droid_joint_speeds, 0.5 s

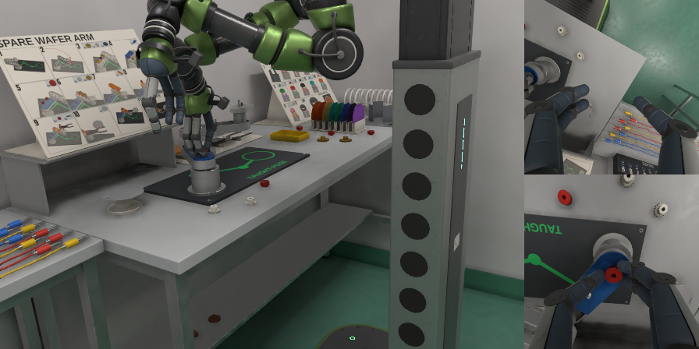R joints -63 41 36 -25 -110 -39, 370 246 113, 1 -1 -100, -18 98 -1, 17, tips 0 -17 144, 12 16 147, -12 18 147. L joints 39 -14 131 -38 -100 -121, 263 460 230, 0 0 -100, -36 93 0, 62, tips 0 40 146, 12 -39 146, -12 -39 147. Torso joints 816. Base. Camera -429 1112 403, 56 -77 -30, -82 -57 -6

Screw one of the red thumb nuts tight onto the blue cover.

[-0.08, -0.47, 0.81, -0.43, 0.76, -1.65, 0.83, 0.000, -0.006, 0.001, 0.000, 0.005, 0.001, 0.000, 0.008, 0.001, 0.01, 0.00, 0.00, 0.00, 0.00, 0.00, 0.50, 0.000, 0.000, 0.000, 0.000, 0.000, 0.000, 0.000, 0.000, 0.000, 0.000, 0.000, 0.000, 0.000]
